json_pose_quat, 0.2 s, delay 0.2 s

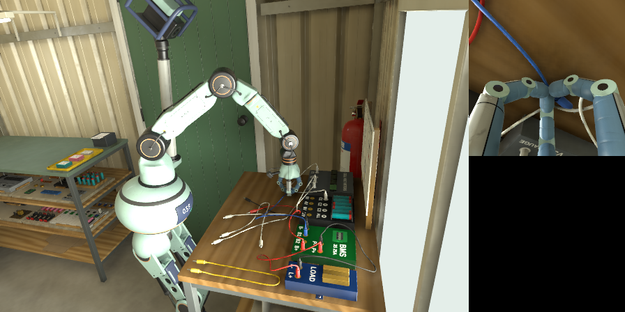R 503 162 11, 0 0 -100, -9 100 0, 0, tips 0 -5 134, 10 6 133, -5 3 134. Base. Camera 714 -1020 711, -33 86 -39, 94 32 -9
{"arm": {"position": [0.503, 0.162, 0.011], "rotation": [0.002, 0.047, -0.999, 0.000], "gripper": 0.000, "thumb": [0.000, -0.005, 0.134], "index": [0.010, 0.006, 0.133], "middle": [-0.005, 0.003, 0.134]}, "base": [0.000, 0.000, 0.000]}

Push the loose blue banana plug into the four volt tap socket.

{"arm": {"position": [0.491, 0.134, 0.069], "rotation": [0.003, 0.047, -0.999, 0.001], "thumb": [0.000, 0.002, 0.129], "index": [0.002, 0.002, 0.128], "middle": [0.004, -0.003, 0.127]}}
